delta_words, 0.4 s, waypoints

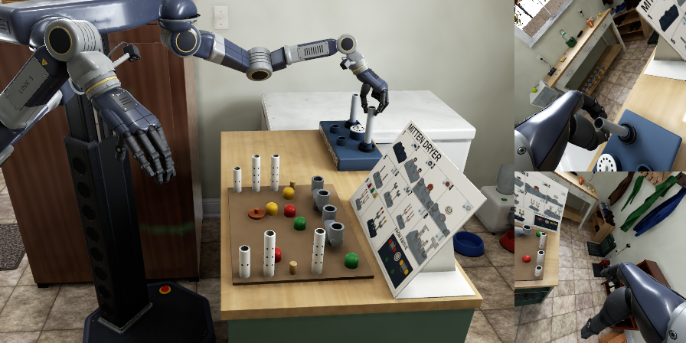R -201 386 733, 0 100 0, 86 0 -52, 96, tips 15 -12 123, 21 106 124, 4 106 125, -13 107 122, -28 104 102. L 392 562 1462, 0 100 0, -91 0 42, 17, tips 15 -29 125, 24 -62 125, 7 -61 125, -10 -43 56, -22 -42 50. Base. Camera 756, 0 48 88, 100 -1 0

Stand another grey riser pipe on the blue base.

R right 0 tipaway 0 L down 20 close 15t500486496i498505499m499510496r500500500l501500500 B500500500
